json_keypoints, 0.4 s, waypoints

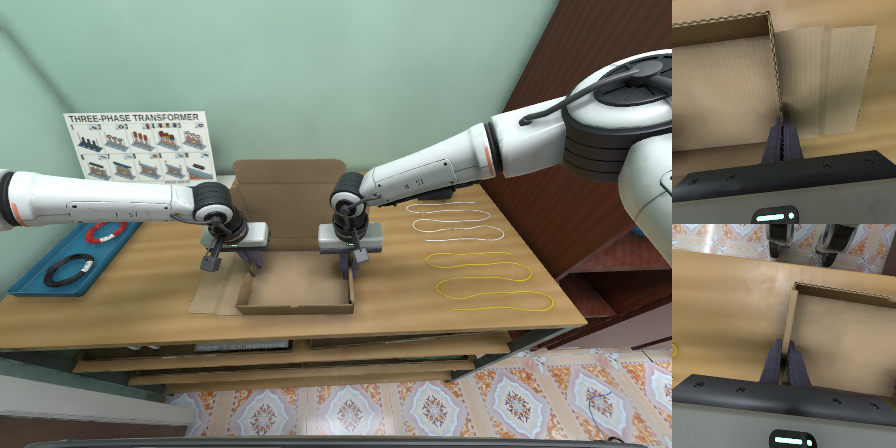R 446 -34 26, 1 -4 -100, -1 100 -4, 11. L 483 214 17, 18 1 -98, -5 100 0, 2. Base. Head 0 47. Camera 146 0 530, 68 0 -73, 0 -100 0
{"right": {"points": [445.2, -30.2, 146.0, 446.4, -49.9, 26.6, 446.0, -19.1, 25.5]}, "left": {"points": [460.6, 213.7, 134.8, 482.1, 225.6, 16.8, 483.1, 203.3, 16.9]}, "base": [0.0, 0.0, 0.000], "head": [0.001, 0.821]}

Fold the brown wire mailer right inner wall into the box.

{"right": {"points": [447.5, -37.8, 136.2, 447.3, -48.9, 15.9, 446.9, -22.1, 16.4]}, "left": {"points": [461.0, 216.2, 124.6, 482.2, 226.9, 6.5, 483.1, 206.9, 6.6]}, "base": [0.1, 0.2, 0.001], "head": [0.002, 0.819]}
